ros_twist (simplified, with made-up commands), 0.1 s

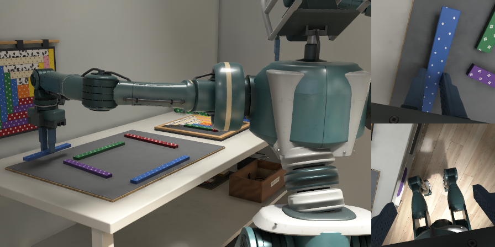R 349 -47 312, 0 0 -100, 0 -100 0, 110. L 191 730 50, 1 1 -100, -49 -87 -1, 21. Base. Camera -1075 347 419, 97 -2 -22, -2 -100 1

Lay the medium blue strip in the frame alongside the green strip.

right_twist: {linear: {x: 0.000, y: 0.000, z: 0.000}, angular: {x: 0.00, y: 0.00, z: 0.00}}
right_gripper: {position: 0.110}
left_twist: {linear: {x: 0.138, y: -0.158, z: 0.034}, angular: {x: 0.00, y: -0.02, z: 0.54}}
left_gripper: {position: 0.016}
cmd_vel: {linear: {x: 0.000, y: 0.000}, angular: {z: 0.00}}
